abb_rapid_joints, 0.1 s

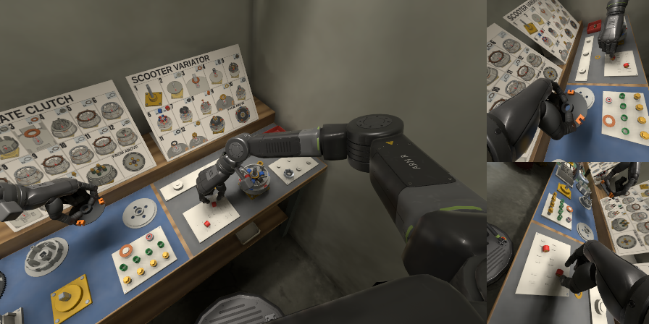R joints 71 26 -101 81 106 -42 -52, 437 -17 50, 0 -1 -100, -5 100 -1, 10, tips 14 29 124, 15 65 126, 7 43 74, -10 40 66, -22 39 60. L joints 56 75 -71 104 98 -44 -11, 423 300 157, -13 -18 -97, -82 57 0, 11, tips 16 -29 106, 17 -65 108, 6 -46 62, -10 -43 56, -22 -42 51. Torso joints 378. Base. Head -15 50. Camera 67 -18 666, 62 -17 -77, -26 -97 0
T_ROB_R: MoveAbsJ [71.2,26.5,-100.5,81.2,105.6,-41.6,-52.0], vmax, fine, tool0;
T_ROB_R: g_MoveTo 10.0;
T_ROB_R: Set_thumb [14.5,29.3,124.1];
T_ROB_R: Set_index [14.8,65.5,125.7];
T_ROB_R: Set_middle [6.5,43.1,74.1];
T_ROB_R: Set_ring [-9.8,40.4,66.0];
T_ROB_R: Set_little [-21.5,38.7,59.8];
T_ROB_L: MoveAbsJ [56.3,74.6,-70.7,104.3,97.9,-44.2,-11.3], vmax, fine, tool0;
T_ROB_L: g_MoveTo 11.3;
T_ROB_L: Set_thumb [16.1,-28.9,106.4];
T_ROB_L: Set_index [17.4,-64.8,108.5];
T_ROB_L: Set_middle [6.2,-45.5,62.5];
T_ROB_L: Set_ring [-10.2,-42.7,56.2];
T_ROB_L: Set_little [-21.8,-41.5,50.8];
Set_torso [378.0];
Set_base [0.0,0.0,0.0];
Set_head [-15.0,50.0];

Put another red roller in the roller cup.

T_ROB_R: MoveAbsJ [69.7,25.9,-100.3,79.6,105.4,-41.1,-53.4], vmax, fine, tool0;
T_ROB_R: g_MoveTo 10.5;
T_ROB_R: Set_thumb [14.6,29.9,124.1];
T_ROB_R: Set_index [14.6,65.1,125.6];
T_ROB_R: Set_middle [6.1,43.3,73.5];
T_ROB_R: Set_little [-21.3,38.6,59.8];
T_ROB_L: MoveAbsJ [56.3,74.6,-70.7,104.4,97.9,-44.3,-11.3], vmax, fine, tool0;
T_ROB_L: g_MoveTo 0.0;
T_ROB_L: Set_thumb [16.3,-37.7,101.5];
T_ROB_L: Set_index [19.5,-53.5,102.7];
T_ROB_L: Set_middle [6.2,-45.5,62.4];
T_ROB_L: Set_ring [-10.6,-42.2,56.0];
T_ROB_L: Set_little [-21.2,-40.7,51.5];
Set_base [-0.1,0.0,0.0];
Set_head [-15.0,49.9];
